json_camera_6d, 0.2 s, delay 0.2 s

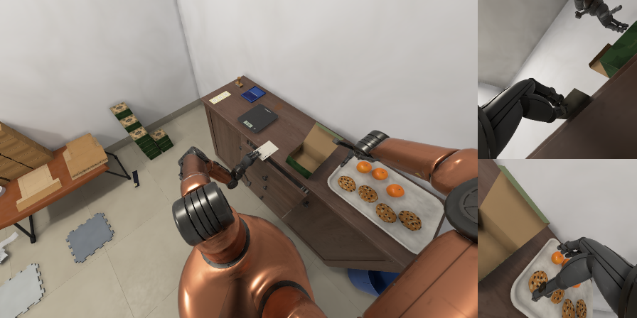R 448 -5 658, 0 53 85, 74 -57 36, 81, tips 13 -10 103, 18 89 104, 3 90 105, -11 90 102. L 108 -26 884, 76 -52 39, -4 57 82, 0, tips 13 -34 104, 20 -42 105, 6 -42 105, -8 -34 49. Camera 1543, 0 -53 -85
{"right": {"position": [0.448, -0.005, 0.658], "rotation": [-0.674, -0.628, 0.388, 0.738, -0.573, 0.356], "gripper": 0.081, "thumb": [0.013, -0.010, 0.103], "index": [0.018, 0.089, 0.104], "middle": [0.003, 0.090, 0.105], "ring": [-0.011, 0.090, 0.102]}, "left": {"position": [0.108, -0.026, 0.884], "rotation": [0.651, 0.640, -0.407, -0.041, 0.566, 0.824], "gripper": 0.000, "thumb": [0.013, -0.034, 0.104], "index": [0.020, -0.042, 0.105], "middle": [0.006, -0.042, 0.105], "ring": [-0.008, -0.034, 0.049]}}

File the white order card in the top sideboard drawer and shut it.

{"right": {"position": [0.448, -0.005, 0.658], "rotation": [-0.674, -0.628, 0.388, 0.738, -0.573, 0.355], "gripper": 0.081, "thumb": [0.013, -0.010, 0.103], "index": [0.018, 0.089, 0.104], "middle": [0.003, 0.090, 0.105], "ring": [-0.011, 0.090, 0.102]}, "left": {"position": [0.106, -0.040, 0.850], "rotation": [0.659, 0.635, -0.402, -0.116, 0.615, 0.780], "gripper": 0.000, "thumb": [0.014, -0.045, 0.099], "index": [0.018, -0.036, 0.102], "middle": [0.004, -0.038, 0.102], "ring": [-0.008, -0.034, 0.048]}}
